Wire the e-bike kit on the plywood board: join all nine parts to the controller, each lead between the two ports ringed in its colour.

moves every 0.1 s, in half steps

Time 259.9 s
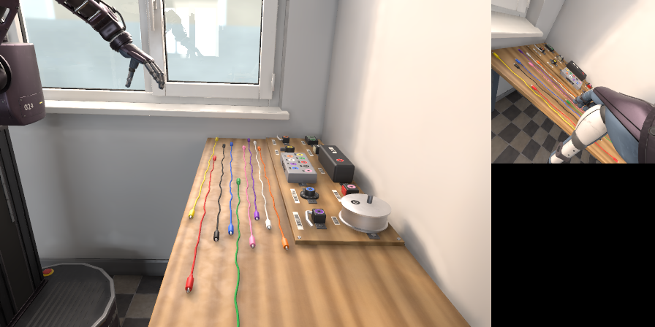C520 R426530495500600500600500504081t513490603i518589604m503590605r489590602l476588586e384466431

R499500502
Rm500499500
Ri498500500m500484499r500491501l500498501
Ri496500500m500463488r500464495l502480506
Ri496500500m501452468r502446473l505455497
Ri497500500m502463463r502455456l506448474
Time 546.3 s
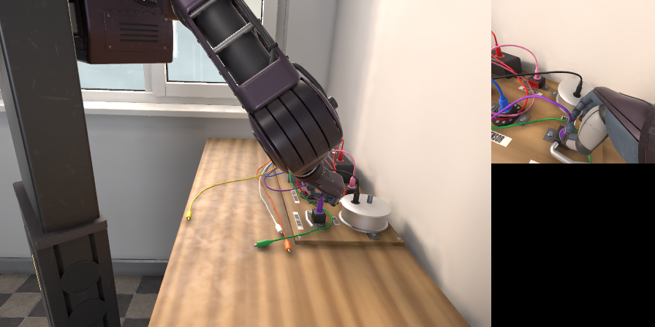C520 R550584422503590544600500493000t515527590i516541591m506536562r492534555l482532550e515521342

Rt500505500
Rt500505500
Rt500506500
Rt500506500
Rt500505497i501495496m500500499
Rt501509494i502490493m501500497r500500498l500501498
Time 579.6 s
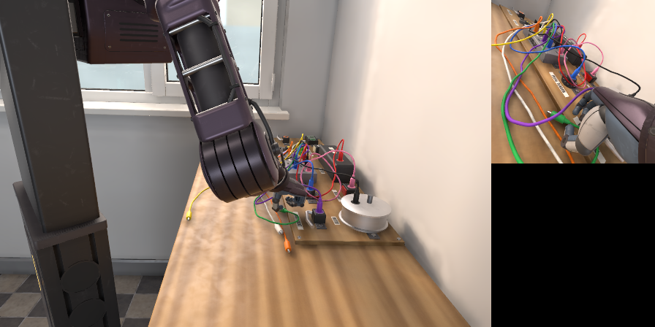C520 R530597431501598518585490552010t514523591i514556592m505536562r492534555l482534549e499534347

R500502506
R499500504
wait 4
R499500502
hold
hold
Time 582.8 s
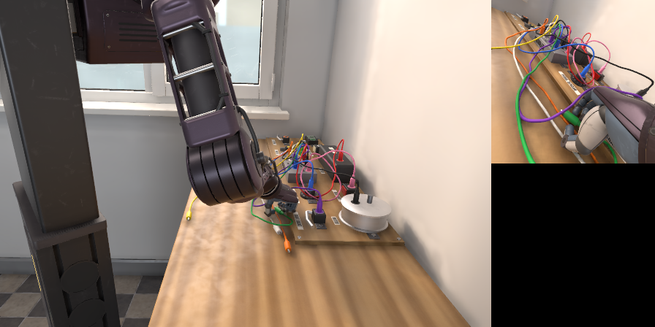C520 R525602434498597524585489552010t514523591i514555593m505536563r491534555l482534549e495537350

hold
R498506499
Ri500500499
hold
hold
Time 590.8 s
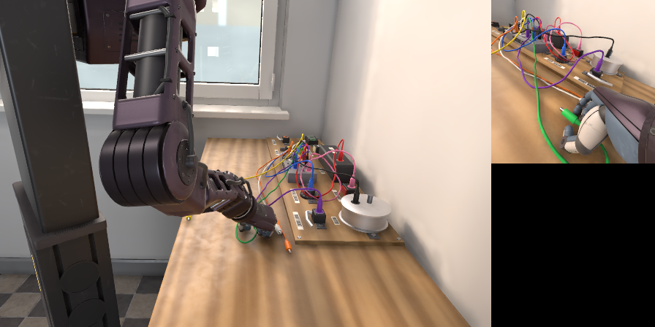C520 R510603416488590542596500526013t515521591i514557591m505536563r492534555l482533550e475531335

R498496506500516500500t499499501i499501501
R498496508500522500500i500500501
R499498510500524500500t500501500i500499500
R500502508t500502499i500498499e476510516
Rt500503499i500498499e492504506
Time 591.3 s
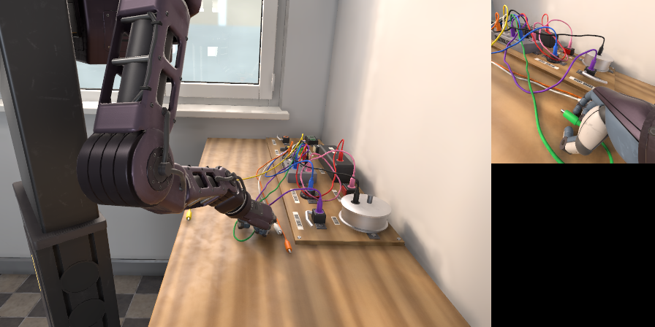C520 R510603417494590543599501511014t514521591i514558592m505536562r492534555l482533550e467534339

hold
Ri500499500
R499500502
hold
hold
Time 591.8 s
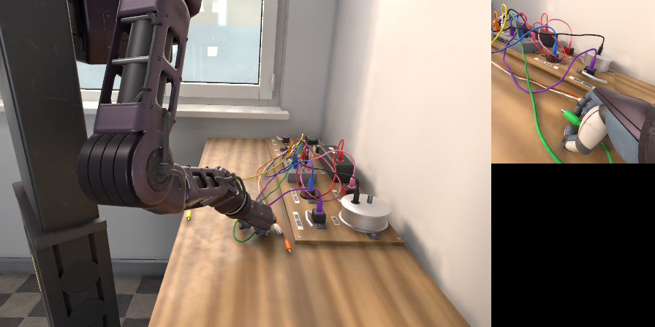C520 R510603417495590543599500512010t514523591i514556592m505536562r492534555l482533550e467534339

hold
hold
Rt501504500i501495500
hold
Ri501495500
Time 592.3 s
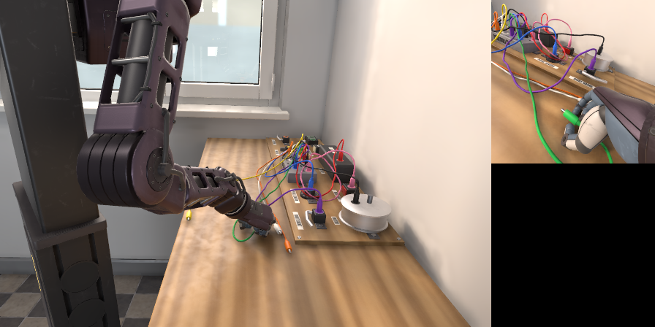C520 R510603417495590543599500512006t515526591i515553592m505536562r492534555l482533550e467534339

Rt500502500i500495500
Rt499500500i500499500
Rt501508495i502490494m500500499r500500499l500500499
Rt502519488i504481486m500500497r500500497l500500498
Rt504526480i506475478l501500498
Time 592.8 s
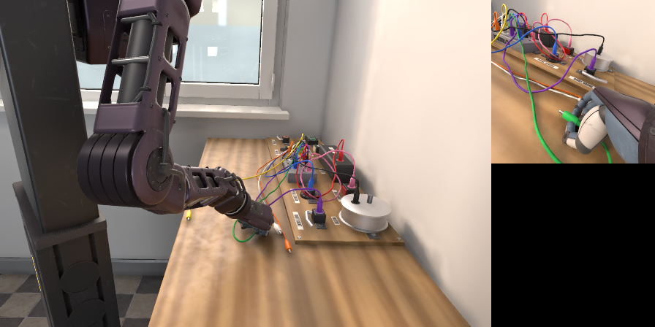C520 R510603417495590543599500512001t515528589i516548590m505536561r492534554l482533549e467534339

R499498502t504526482i505476480m500500497l501500498
R499492502m500500497r500500498l501501498
R499482502t505524484i505476481r500500498l500500498
R499472502m500500497r500500498l500500498
R499466502i506476480r500500498l500500498e509488484
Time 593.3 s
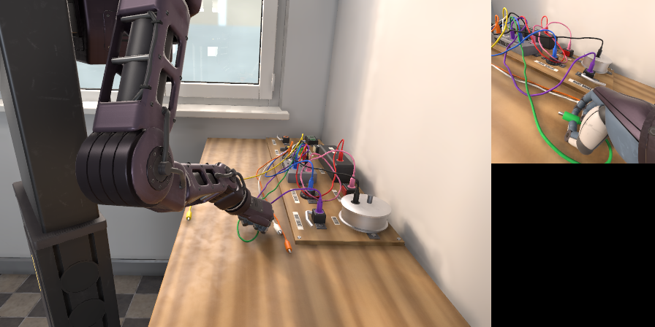C520 R510601417495590543599500512000t513530589i516548591m505537557r492534551l482533546e467533337

R499464502e511488485
R499470502t506523482m500500498r499500498l500500498e508490488
R501478503e505494491
R501488503e504496495
R501492503t506523483m500501499r500501499l500501499e503498497
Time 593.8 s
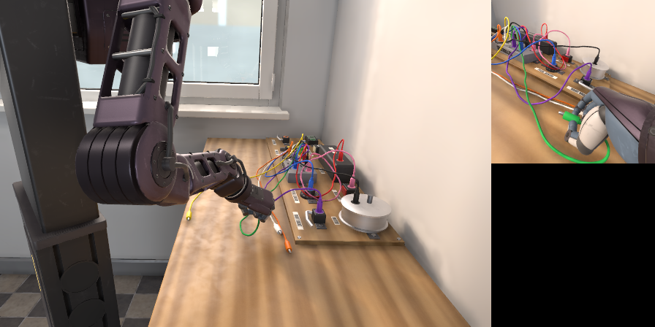C520 R510593417495590543599500512000t513531588i515549591m505537554r491533549l482533544e469531335

Re501498498
R499498502
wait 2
Rm500500499r500501499l500501499
R499498502501500498500
R500492506498498493500
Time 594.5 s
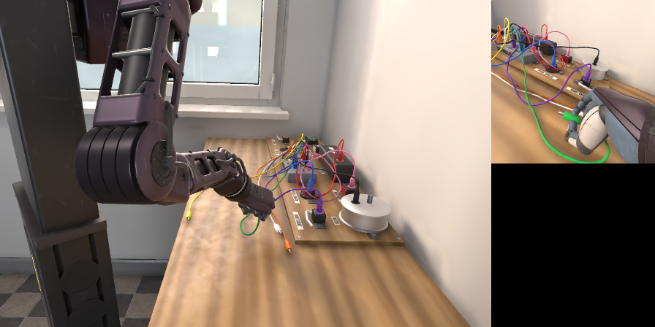C520 R510593417495590543599500512000t513531589i515549591m505538553r492535547l482535543e469531335

R499480510493494487500
R497464518486488479500e499504504
R497450522480484469500e500506506
R497444530476480461500
R496446534474478456500
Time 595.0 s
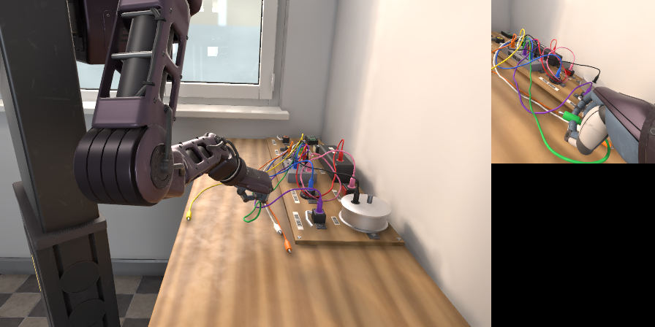C520 R510584420509594533596482523000t513531589i515549591m505537552r492535547l482535542e468532336

R494454540472476456500
R495464542472476456500
R495472542475476459500
R496480539478478462500
R497486530484484472500
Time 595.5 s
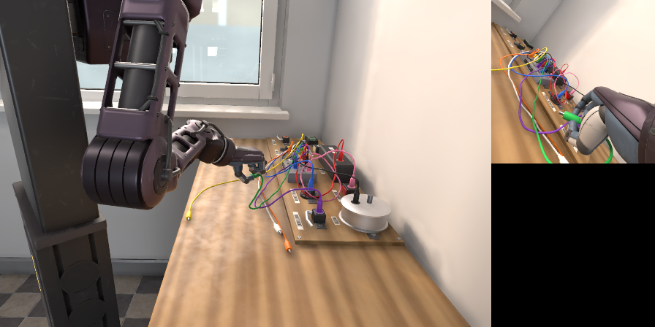C520 R509575429538591517578458546000t513531589i515549591m505537552r492535547l482535542e465537343

R497492522488490479500e505508516
R498496512
hold
R499500502500498500500
hold
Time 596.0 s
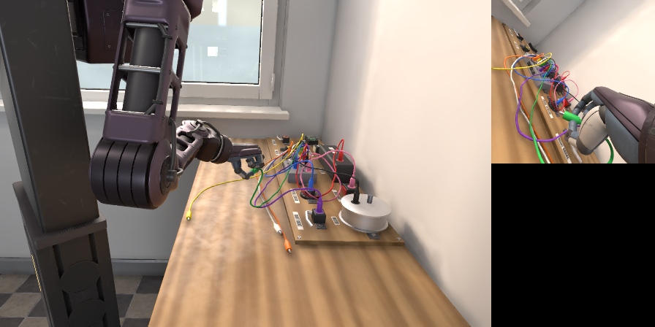C520 R509574431546588514572454552000t513531589i515549591m505537552r492535547l482535542e466538345

hold
B502502500
B506506502
B513513504
B521519507
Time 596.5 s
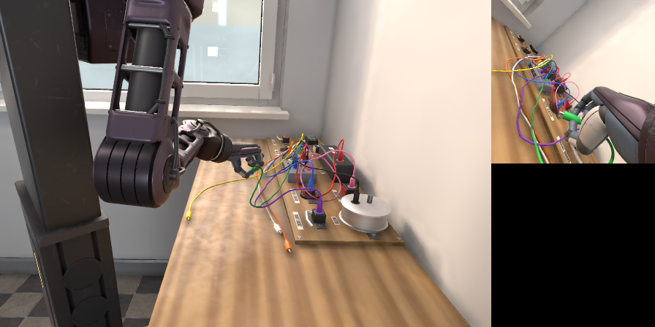C520 R509574433546588515571454553000t513531589i515549591m505537552r492535547l482535542e467538349

B528526508
B535532511
B540538512
R501500504 B544542514
B548546515
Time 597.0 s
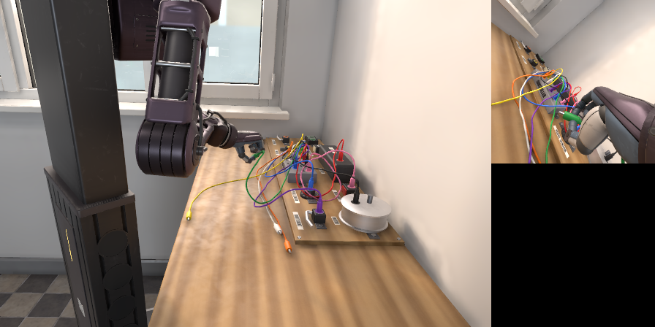C520 R511574463545588517569454556000t513531589i515549591m505537552r492535547l482535542e472538375

B550548516
B553550516
B553550516
B553550516
B550548516
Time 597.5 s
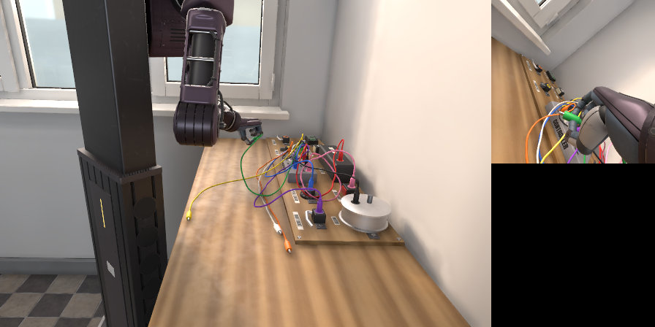C520 R512574504544588519566454560000t513531589i515549591m505537552r492535547l482535542e477538413

B549547516
B545543514
B542540513
B536534511
B530528509
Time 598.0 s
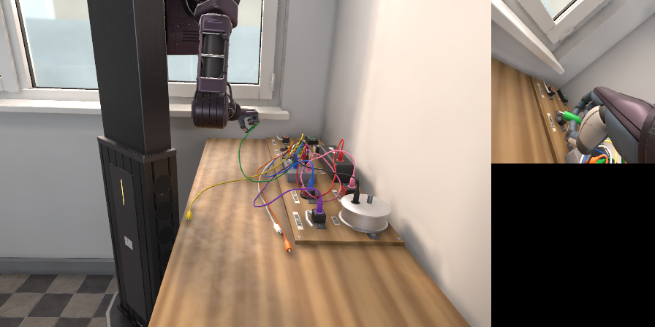C520 R510574539543588521563454563000t513531589i515549591m505537552r492535547l482535542e480538447

B524522507
B517516505
B509509503
hold
hold
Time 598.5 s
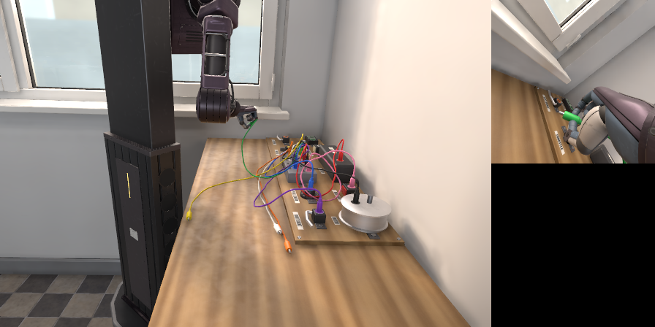C520 R509574551543588522562454564000t513531589i515549591m505537552r492535547l482535542e481538458

hold
hold
hold
R512500510497500497500
R527500515495498496500
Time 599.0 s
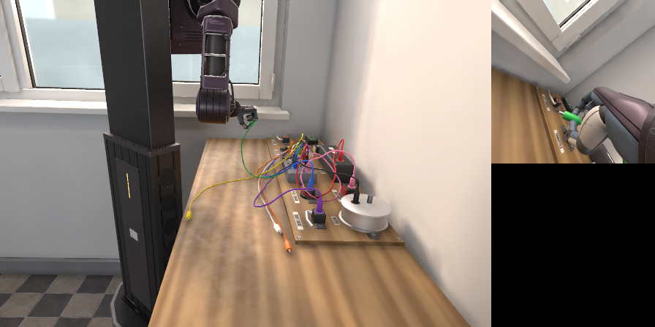C520 R509574550543588522562454564000t513531589i515549591m505537552r492535547l482535542e481538458

R553500525490498493500
R571500533485496489500
R586500539482496484500
R589498543480494483500e569512549
R591500543478494483500t505523484i506476479r500501500e572508552
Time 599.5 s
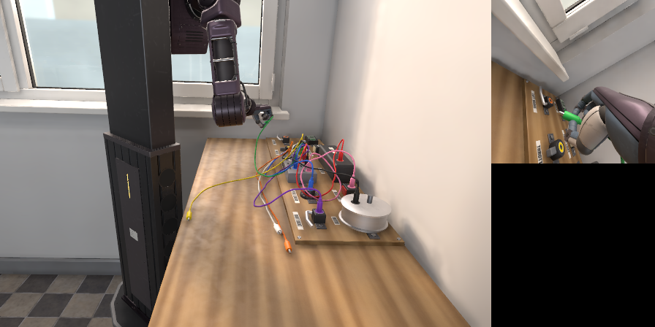C520 R527574558551585513555456571000t513531589i515549591m505537552r492535547l482535542e492541467

R593500544479494481500e569504553
R591500543477494480500e562502555
R591500543476494478500e562498557
R591502543472492476500
R589504543470492474500
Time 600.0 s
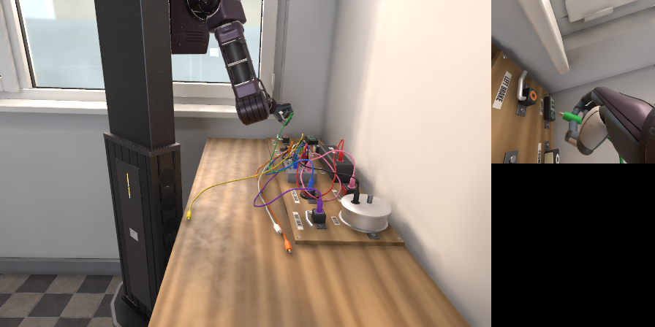C520 R550574567565576500544463582000t512531589i516549591m505537552r492536547l482535542e508542481

R583504543467490473500
R573506540467490473500
R563506534465490472500
R552508529467490471500
R535506521472492476500
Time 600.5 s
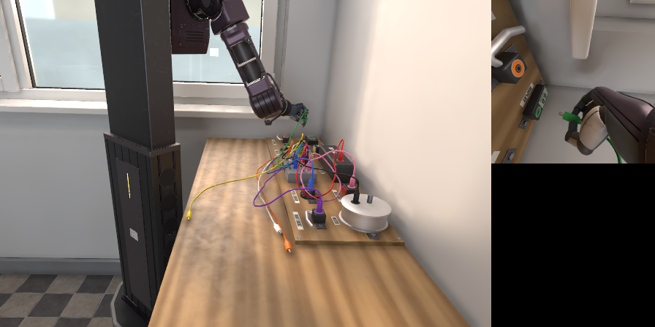C520 R567575575580559487531478592000t512531589i516549591m505537552r492536547l482535542e517539495

R521506515480494483500
R508502507488498490500
R503500503495498494500
hold
hold
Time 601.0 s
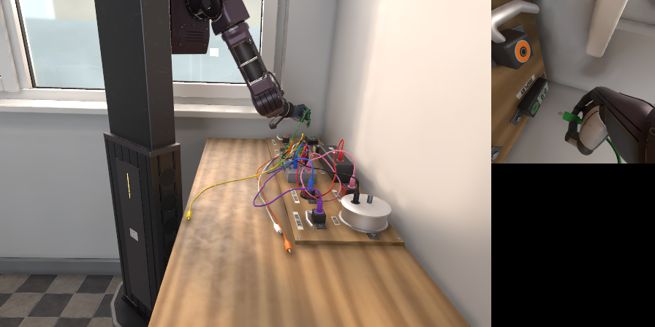C520 R572575578586548484526486596000t512531589i516549591m505537552r492536547l482535542e518539498

hold
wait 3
R496498499
hold
R498500499
hold
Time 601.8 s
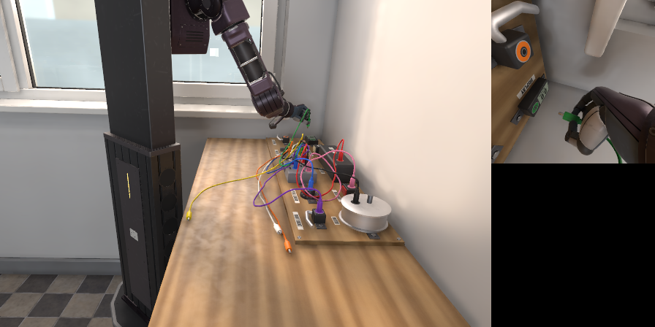C520 R571575578586548484526486596000t512531589i516549591m505537552r492536547l482535542e518539498

hold
hold
R501502503496500499500
R507506504495500496500
R514512509492498493500
R521518513488496490500
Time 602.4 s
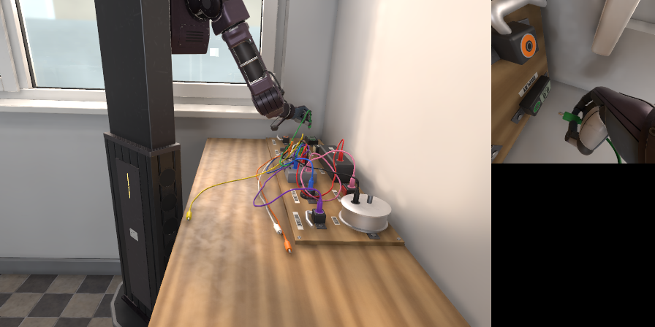C520 R574577578588545483525489596000t512531589i516549591m505537552r492536547l482535542e519538500

R523522513487496489500
R521526513487496489500
R516524509490498493500
R510520507494498494500
R503512503
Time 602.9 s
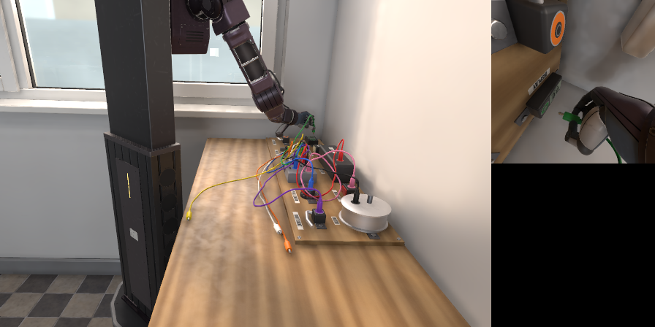C520 R578582581591536481522495597000t512531589i516549591m505537552r492536547l482535542e519538507

R499506502
R498504499
hold
hold
R497500501
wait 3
